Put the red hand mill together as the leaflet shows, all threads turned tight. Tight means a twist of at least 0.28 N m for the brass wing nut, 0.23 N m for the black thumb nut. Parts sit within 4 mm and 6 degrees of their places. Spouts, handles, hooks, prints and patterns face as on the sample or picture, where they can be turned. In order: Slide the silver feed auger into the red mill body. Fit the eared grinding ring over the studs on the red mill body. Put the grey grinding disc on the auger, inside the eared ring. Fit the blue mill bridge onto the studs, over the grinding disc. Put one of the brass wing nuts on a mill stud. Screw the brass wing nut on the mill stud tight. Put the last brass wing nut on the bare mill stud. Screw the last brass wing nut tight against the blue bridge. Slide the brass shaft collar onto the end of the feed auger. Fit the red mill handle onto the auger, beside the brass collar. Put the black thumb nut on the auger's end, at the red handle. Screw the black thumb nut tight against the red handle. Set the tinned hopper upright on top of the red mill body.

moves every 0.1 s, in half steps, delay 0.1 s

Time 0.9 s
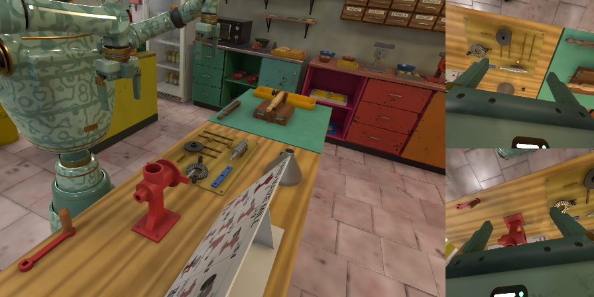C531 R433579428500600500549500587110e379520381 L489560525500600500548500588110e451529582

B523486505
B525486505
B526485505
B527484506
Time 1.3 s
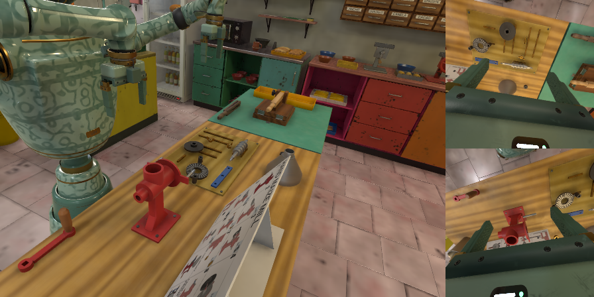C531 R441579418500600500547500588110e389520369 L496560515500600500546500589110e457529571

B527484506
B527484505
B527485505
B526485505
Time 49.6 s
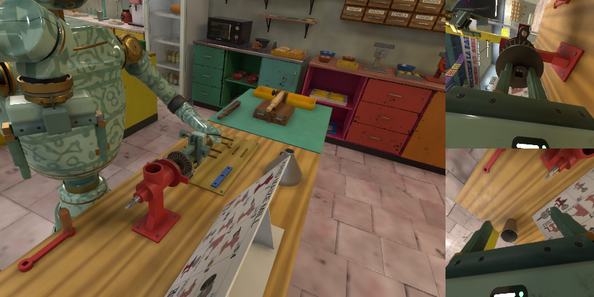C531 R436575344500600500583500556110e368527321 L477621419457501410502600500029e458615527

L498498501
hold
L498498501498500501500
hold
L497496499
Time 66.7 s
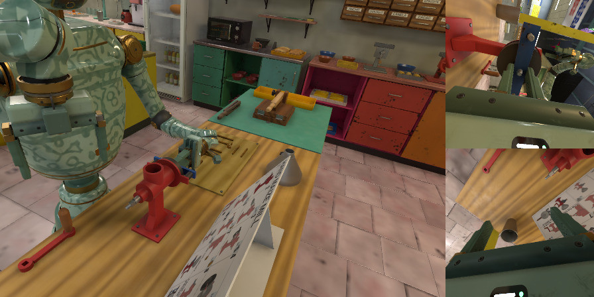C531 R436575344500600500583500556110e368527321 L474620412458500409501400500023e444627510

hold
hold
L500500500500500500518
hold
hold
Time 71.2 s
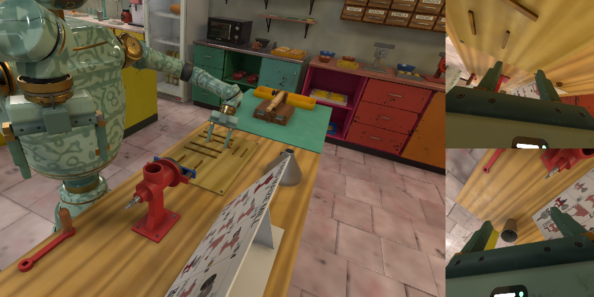C531 R436575344500600500583500556110e368527321 L506635478477583449597514479063e465583554

L518506536522472507500
L516506535522472507500
L517506537523472506500
L520506537522470505500
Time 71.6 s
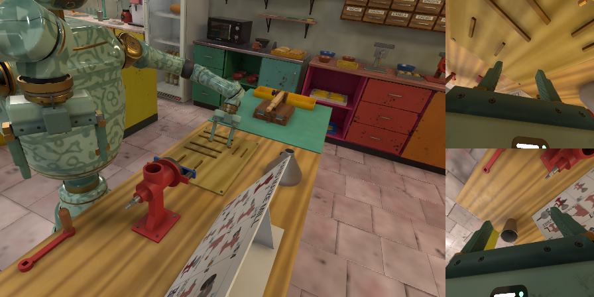C531 R436575344500600500583500556110e368527321 L511636487482591462597522507063e466579555

L518506536521470503500
L517506537521470503500
L517506537521470503500
L518506536520470501500
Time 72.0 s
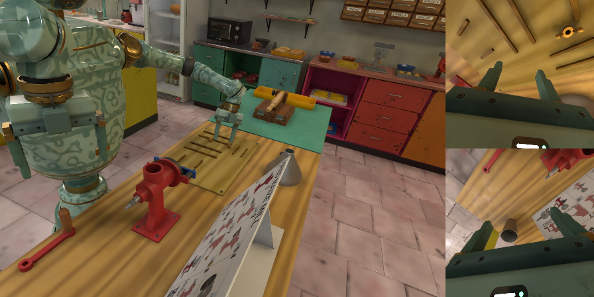C531 R436575344500600500583500556110e368527321 L515638495487595473592522533063e466577555

L518506536521470499500
L517506537521468499500
L517504537518466498500
L517504537518468498500
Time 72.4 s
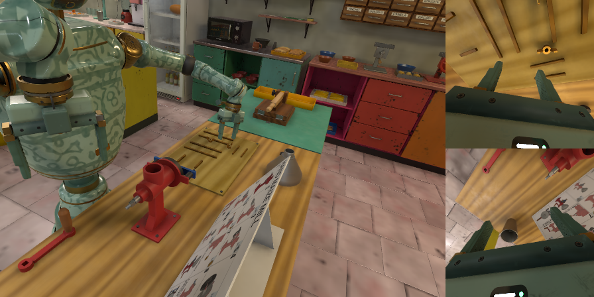C531 R436575344500600500583500556110e368527321 L519639503494599485581514557063e466576556

L517506537518470498500
L518506536517468496500
L516504532516470495500
L511502524511480495500
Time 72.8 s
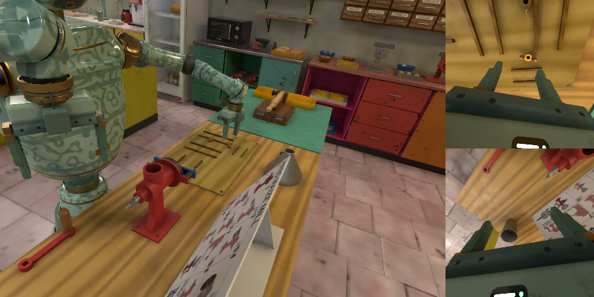C531 R436575344500600500583500556110e368527321 L523641511498600496565504576063e467575556

L507500515508488497500
L503500508503494498500
L501500502502498499500
hold
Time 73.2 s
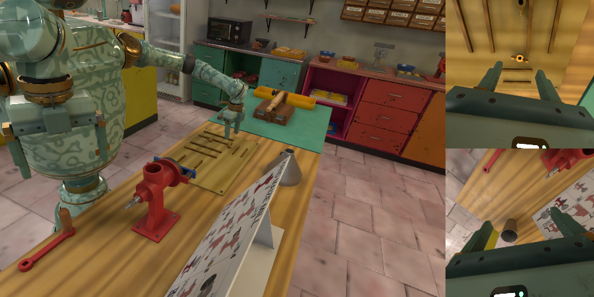C531 R436575344500600500583500556110e368527321 L524641513500600500560500580063e467575556

hold
L498510501
L496522501500502500500
L496534501
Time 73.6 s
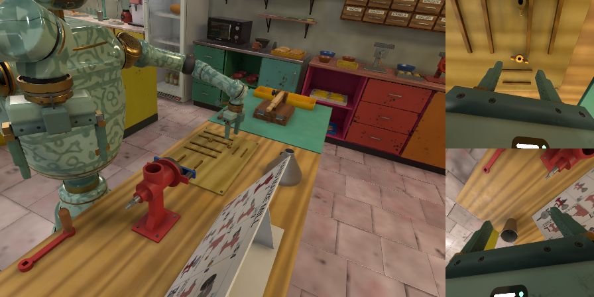C531 R436575344500600500583500556110e368527321 L524643513500600500561500579063e467576556

L496542501500502500500
L496542501
L498536501499502498500
L500524500
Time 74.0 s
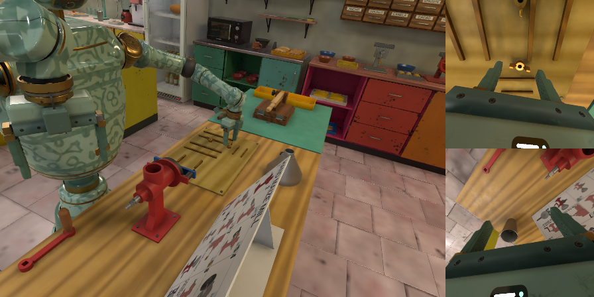C531 R436575344500600500583500556110e368527321 L523652513500600500562500579063e466579554

L500514500
hold
hold
L498500501500500500460
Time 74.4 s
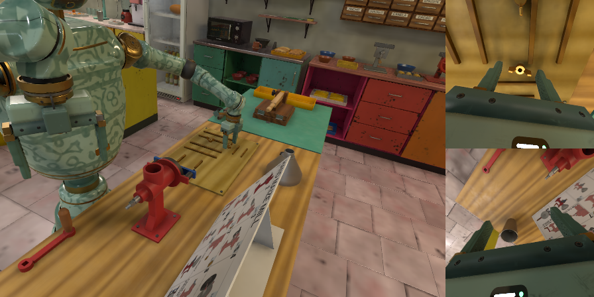C531 R436575344500600500583500556110e368527321 L523654513500600500562500578063e466580554

L498500501500500500460
L500498500500500500460
L500498500500500500490
L500498500500500500490
L498500501500500500490
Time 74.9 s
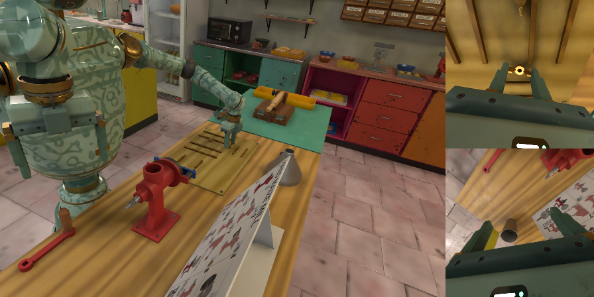C531 R436575344500600500583500556110e368527321 L523654513500600500562500578041e466580554

hold
hold
L500498500
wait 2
L499490498
L499480498497500502500
L503464493491498504500
L510448482484496508500
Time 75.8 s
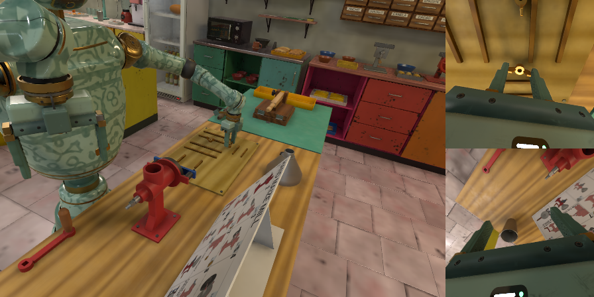C531 R436575344500600500583500556110e368527321 L523651513499600498562502578041e466578555

L519444459475496514500
L528450437469496515500
L533458422468496516500
L530462411468494516500
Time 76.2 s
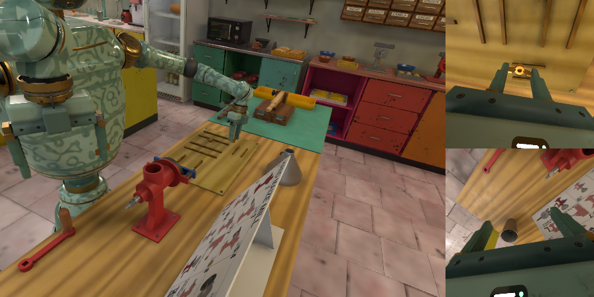C531 R436575344500600500583500556110e368527321 L528640502490597478558524578041e472579548

L521466403468494516500
L511466400468494516500
L501466399466494517500
L494468399466496517500
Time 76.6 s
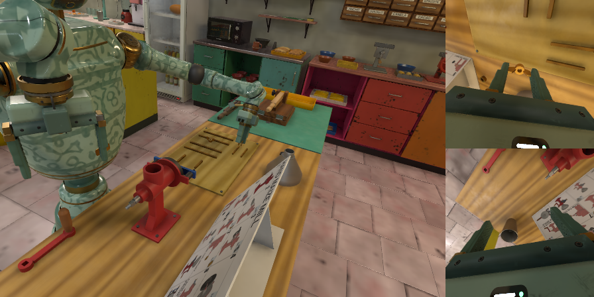C531 R436575344500600500583500556110e368527321 L532634484480588457551547572041e478582538

L485470400469496518500
L478470400469496518500
L472472401467496519500
L465474406467496519500
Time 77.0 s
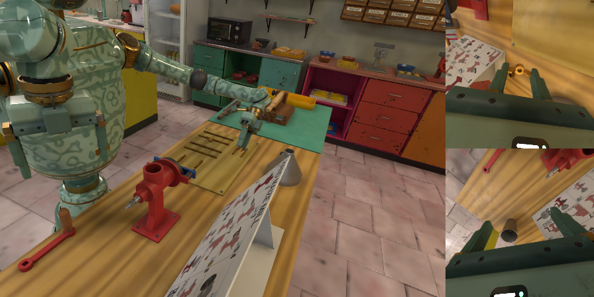C531 R436575344500600500583500556110e368527321 L529626458470569434539572557041e481587526

L457476409468496521500
L451478410468496521500
L444482417467498519500
L435486425467498519500
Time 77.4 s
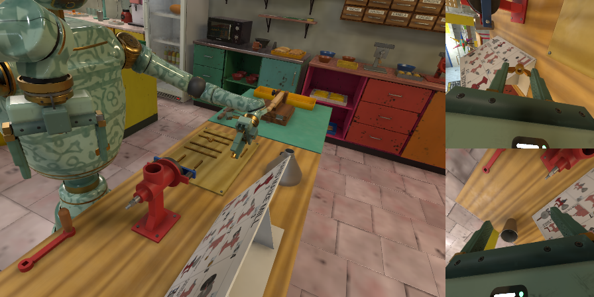C531 R436575344500600500583500556110e368527321 L519622438463546419526588539041e478595521

L425490439468498521500
L421494451468498521500
L420498461470498520500
L430500469473500517500e451556494
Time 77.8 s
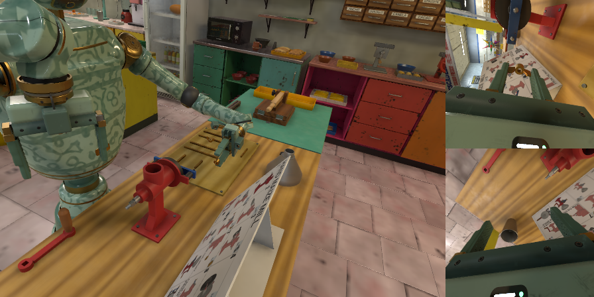C531 R436575344500600500583500556110e368527321 L503620425459520411511598516041e469607521

L448500467478500514500
L464498464483500511500
L480498470490500507500
L490500480495500503500
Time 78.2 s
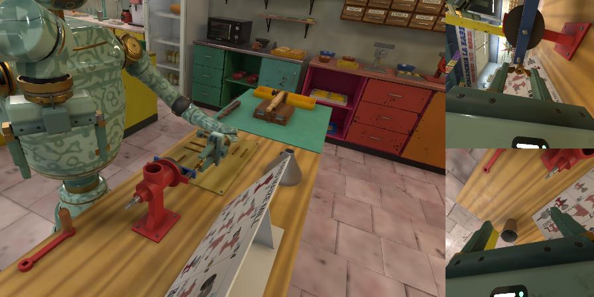C531 R436575344500600500583500556110e368527321 L493620417458502409501600501041e463614517

L495498492
hold
L500500500500500500500
hold
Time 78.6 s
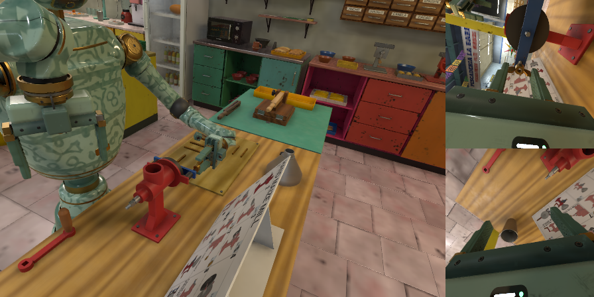C531 R436575344500600500583500556110e368527321 L492620415458500409500600500041e463614516

hold
L498498501
L497498499
L495498496500502500500
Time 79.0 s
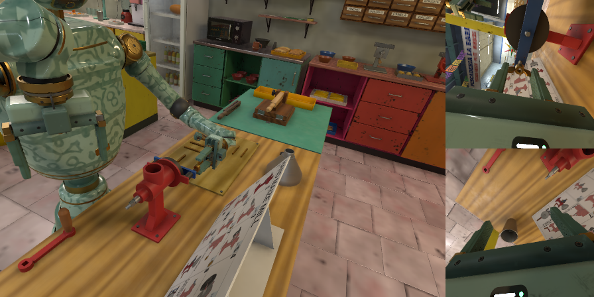C531 R436575344500600500583500556110e368527321 L492620415459500409500600500041e463615516

L495498492
L493498490
L493498490
L493498490
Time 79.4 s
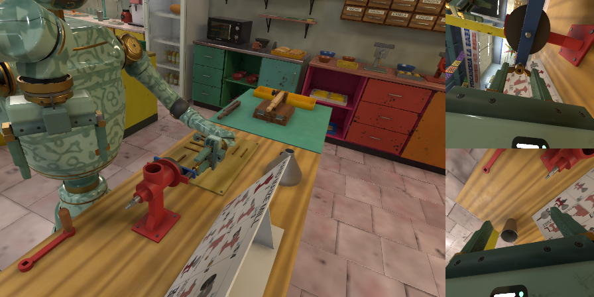C531 R436575344500600500583500556110e368527321 L491620413458500409500600500041e463615514

L493498490
L493498490
L493498490
L493496490
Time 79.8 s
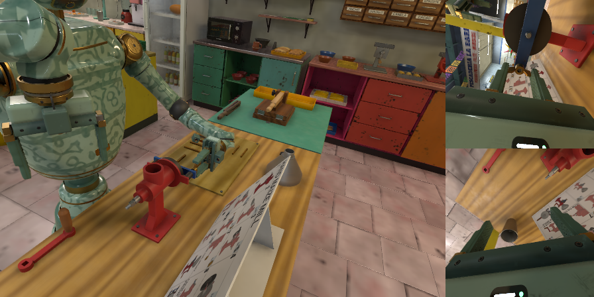C531 R436575344500600500583500556110e368527321 L490620411458500409500600500041e463615513

L498498501
hold
hold
hold
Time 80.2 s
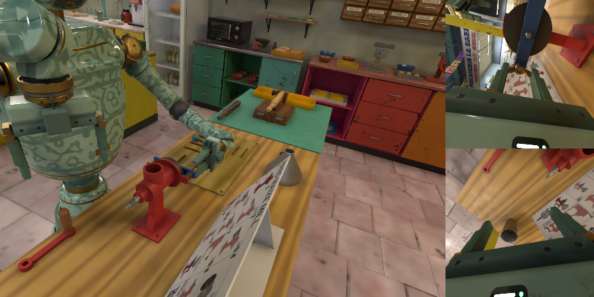C531 R436575344500600500583500556110e368527321 L490620411458500409500600500041e463615513

hold
hold
L498496501479500456500
L498496501459500415500
L498496501452500400500
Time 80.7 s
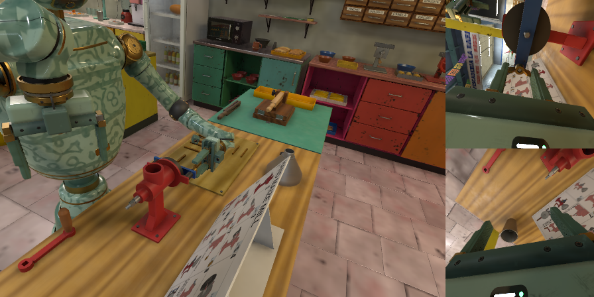C531 R436575344500600500583500556110e368527321 L490620411458501409522597490041e461617511

L498496501451498403500
L498496501451498403500
L498494501452500400500
L498494501452500400500
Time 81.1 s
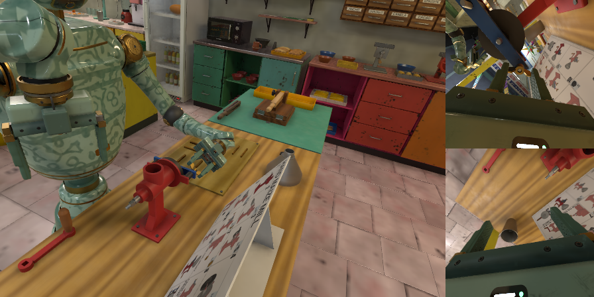C531 R436575344500600500583500556110e368527321 L490620411458500409580547463041e456621505

L498494501452500400500
L498494501452500400500
L498494504454500408500
L498494504470500443500
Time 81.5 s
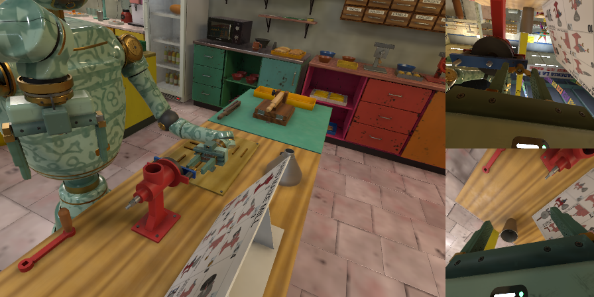C531 R436575344500600500583500556110e368527321 L490620411458501409585467460041e451624499

L498494504487500480500
hold
hold
L498498501500500500500
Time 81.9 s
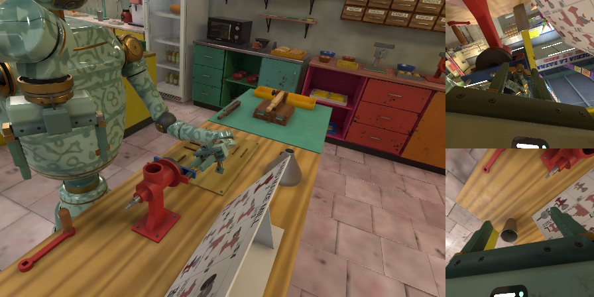C531 R436575344500600500583500556110e368527321 L490620411458501409578449463041e451624498

hold
hold
hold
L498498501500500500500
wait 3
L498498501500500500513
hold
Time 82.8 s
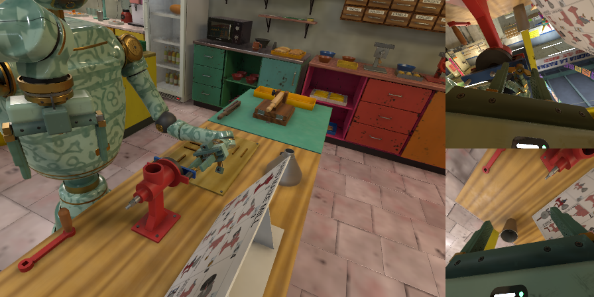C531 R436575344500600500583500556110e368527321 L490620411458501409578449463041e451624498

hold
hold
hold
L507512500498500501500
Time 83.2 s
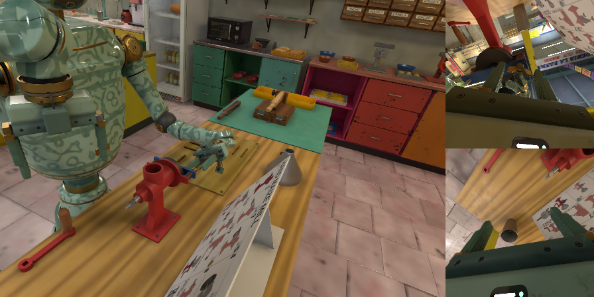C531 R436575344500600500583500556110e368527321 L490620411458501409578449463054e451624498

L518530498
L534516490
L549482480501500502500
L544462479
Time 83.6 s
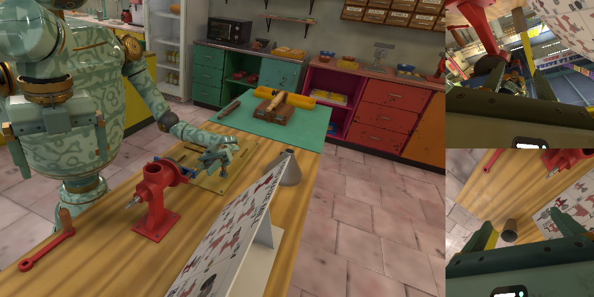C531 R436575344500600500583500556110e368527321 L497622408457500410578450463054e457620493

L526460488
L504460499
L488458508
L476464511
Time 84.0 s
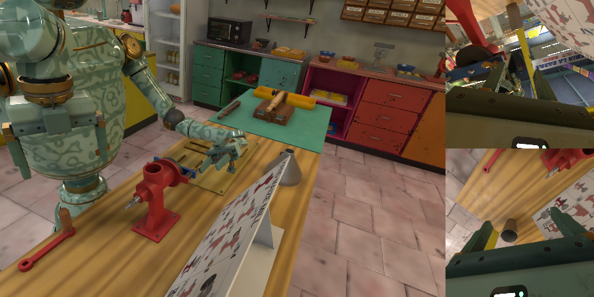C531 R436575344500600500583500556110e368527321 L499614407458501409578450463054e460618493

L467474515
L468496516
L473512513
L481526508
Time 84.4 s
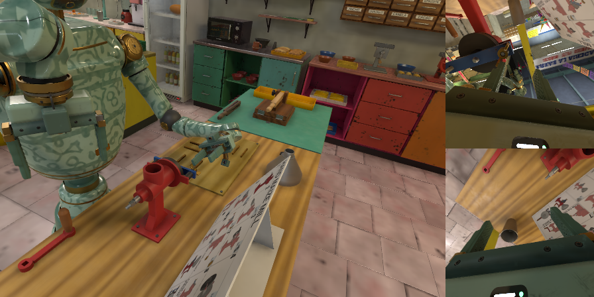C531 R436575344500600500583500556110e368527321 L493612410458500409578450464054e455622498

L492538503
L507540496
L521536489500500500500
L531522485
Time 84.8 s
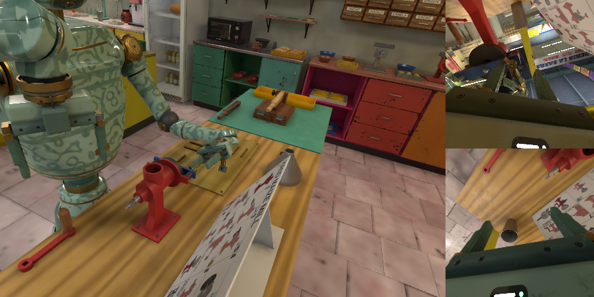C531 R435575344500600500583500556110e368527321 L494620409457499410578450463054e455621495

L533504485
L526486488
L518468491
L505460497
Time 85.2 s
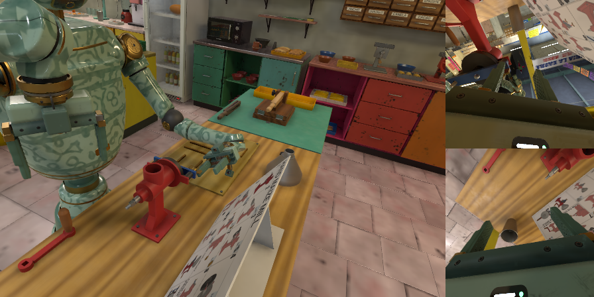C531 R436575344500600500583500556110e368527321 L500618407457500410578450463054e460618492

L489456505
L477462512
L469466515
L465498516
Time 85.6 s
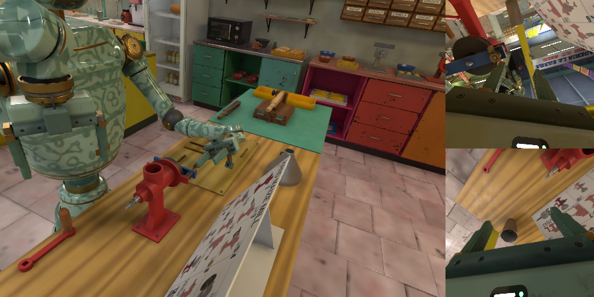C531 R436575344500600500583500556110e368527321 L496611409458500409578449464054e458620496

L472514511
L479518509
hold
hold
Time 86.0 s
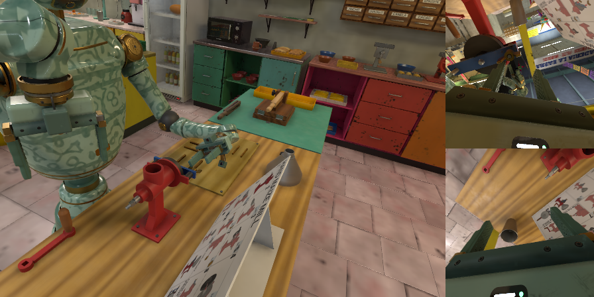C531 R436575344500600500583500556110e368527321 L492613410458500409578450464054e454622498

hold
hold
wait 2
L500506500
L500510500
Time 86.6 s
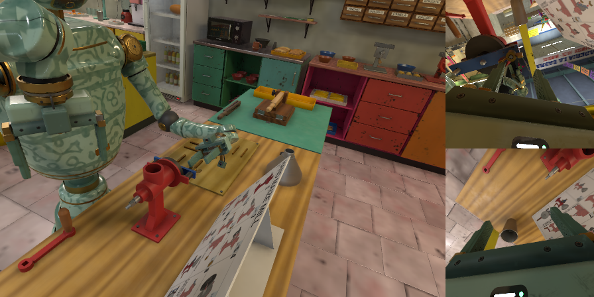C531 R436575344500600500583500556110e368527321 L492613410458500409578450464054e454622498

L500512500
L500512500
L500512500
L503512501
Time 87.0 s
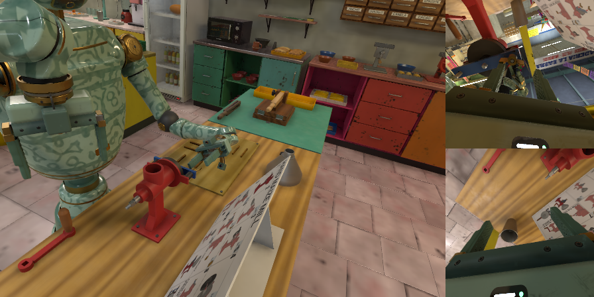C531 R436575344500600500583500556110e368527321 L492616410458499409579450464054e453623498

L504512499
L506510498
L508508497
L507508496
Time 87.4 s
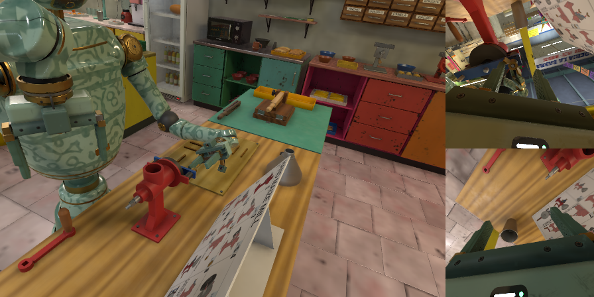C531 R436575344500600500583500556110e368527321 L492618410458499409578450464054e454622497

L505510497
L506510498
L508506497
L509504496
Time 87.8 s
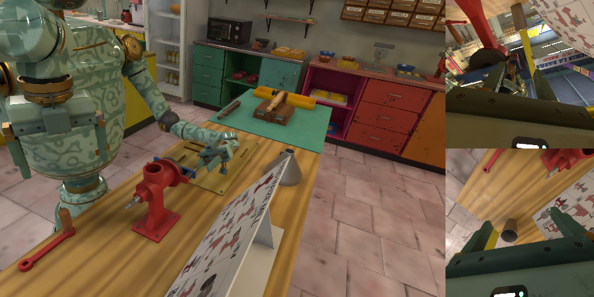C531 R436575344500600500583500556110e368527321 L494620409458500409578450463054e455622495

L509502496
L511502495
L510502493
L508502495
